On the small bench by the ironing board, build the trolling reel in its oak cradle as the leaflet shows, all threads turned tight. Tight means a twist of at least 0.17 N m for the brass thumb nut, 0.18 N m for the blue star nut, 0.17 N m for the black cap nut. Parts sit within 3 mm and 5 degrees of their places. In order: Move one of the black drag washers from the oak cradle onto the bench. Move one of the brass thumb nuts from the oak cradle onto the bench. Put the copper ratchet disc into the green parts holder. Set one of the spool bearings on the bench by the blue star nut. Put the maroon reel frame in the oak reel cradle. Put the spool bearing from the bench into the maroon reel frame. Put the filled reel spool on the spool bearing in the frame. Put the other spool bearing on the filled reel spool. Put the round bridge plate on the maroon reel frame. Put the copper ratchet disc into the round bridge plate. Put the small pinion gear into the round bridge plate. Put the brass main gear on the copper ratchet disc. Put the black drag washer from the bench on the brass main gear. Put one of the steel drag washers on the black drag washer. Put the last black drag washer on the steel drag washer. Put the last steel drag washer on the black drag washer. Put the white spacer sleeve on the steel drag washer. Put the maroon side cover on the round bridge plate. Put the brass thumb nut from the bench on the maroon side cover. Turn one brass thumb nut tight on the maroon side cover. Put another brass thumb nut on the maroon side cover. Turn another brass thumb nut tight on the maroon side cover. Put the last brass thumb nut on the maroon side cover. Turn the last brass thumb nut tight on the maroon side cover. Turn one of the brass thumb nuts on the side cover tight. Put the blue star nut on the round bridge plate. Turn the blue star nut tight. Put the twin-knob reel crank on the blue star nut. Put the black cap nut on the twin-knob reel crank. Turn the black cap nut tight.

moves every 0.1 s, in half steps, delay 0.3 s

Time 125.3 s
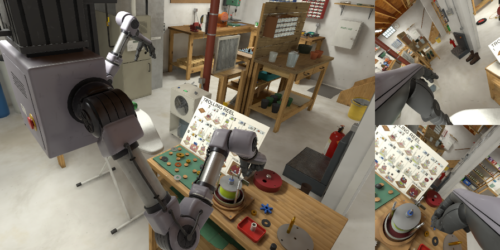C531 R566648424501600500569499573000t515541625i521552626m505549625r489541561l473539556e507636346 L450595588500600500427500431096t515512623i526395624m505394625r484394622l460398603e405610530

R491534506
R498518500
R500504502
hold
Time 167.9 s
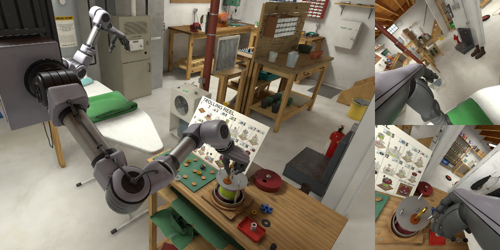C531 R556647422500600500593500538010t515535624i522560625m505561625r488542556l472539551e476608353 L407595618500600500427500431096t515512623i526395624m505394625r484394622l460398603e363609560

R508478513500460500500
R505480515502462500500
R505480515502462500500
R505482515500462500500
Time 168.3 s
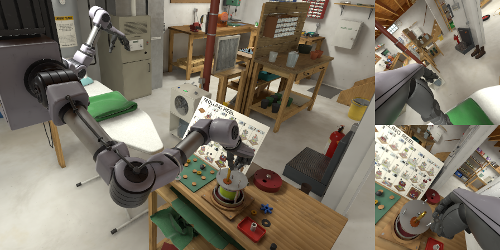C531 R557643424500600500578500562010t515535624i522560625m505561625r488542556l472540551e479601352 L407595618500600500427500431096t515512623i526395624m505394625r484394622l460398603e363610560

R505482517500460500500
R503480518500460500500
R503480516500462500500
R503480516498460500500
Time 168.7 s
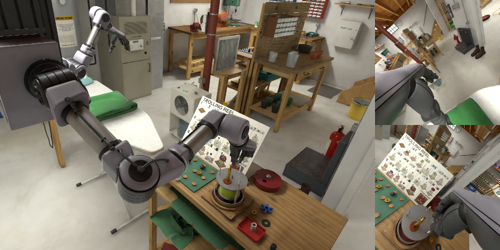C531 R559639427500600501558499581010t515534624i522559625m505560625r488543555l472540550e482603357 L407595618500600500427500431096t515512623i526395624m505394625r484394622l460398603e363610560

R505480517498460500500
R505480517500460500500
R503480516500462500500
R503482516498462500500
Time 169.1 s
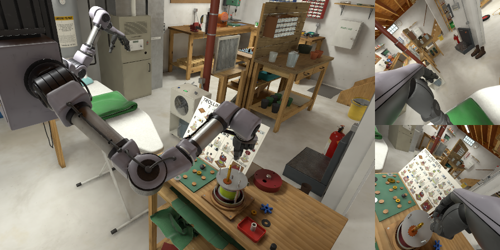C531 R559635431500600501532499595010t515534624i522559625m505560625r488543555l472540550e486607367 L407595618500600500427500431096t515512623i526395624m505394625r484394622l460398603e363610560

R505484517498462500500
R505498517500462500500
R505518515500464500500
R502558514498470500500
